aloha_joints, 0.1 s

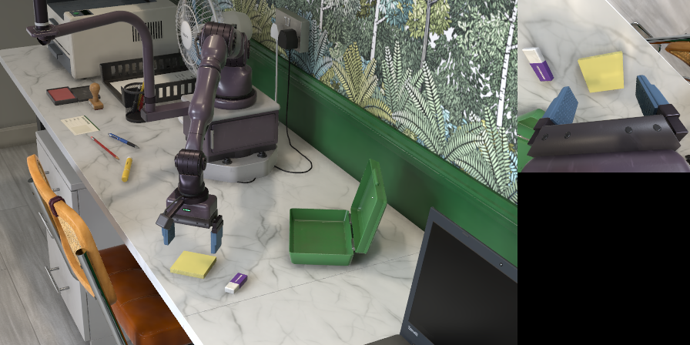R joints 30 63 -6 69 7 48 6, 431 -290 65, 0 0 -100, -70 -72 0, 94. Camera 1881 -874 996, -80 41 -44, 45 89 1
[0.530, 1.098, -0.108, 1.210, 0.127, 0.842, 0.106, 1.00]

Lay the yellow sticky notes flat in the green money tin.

[0.531, 1.108, -0.107, 1.205, 0.129, 0.832, 0.106, 1.00]
